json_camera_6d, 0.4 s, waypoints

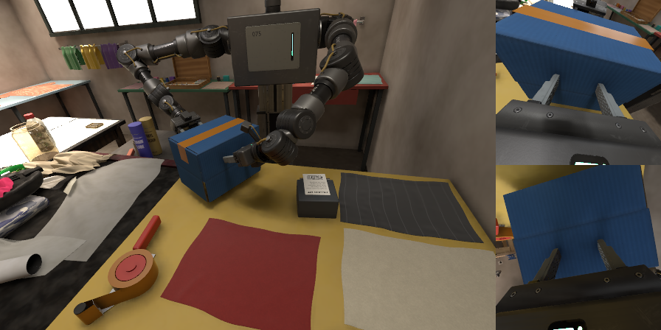R -190 -109 911, 66 67 -34, 72 -43 55, 70. L -40 -35 774, -59 4 80, 72 -43 55, 70. Base. Camera 1366, -8 -84 -54
{"right": {"position": [-0.190, -0.109, 0.911], "rotation": [-0.219, 0.609, 0.762, 0.718, -0.428, 0.548], "gripper": 0.070}, "left": {"position": [-0.040, -0.035, 0.774], "rotation": [-0.368, -0.903, -0.221, 0.716, -0.427, 0.552], "gripper": 0.070}, "base": [0.000, 0.000, 0.000]}

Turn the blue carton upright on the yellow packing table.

{"right": {"position": [-0.192, -0.123, 0.896], "rotation": [-0.323, 0.690, 0.647, 0.688, -0.298, 0.662], "gripper": 0.070}, "left": {"position": [-0.042, -0.057, 0.771], "rotation": [-0.267, -0.952, -0.146, 0.690, -0.295, 0.661], "gripper": 0.070}, "base": [0.000, 0.000, -0.001]}
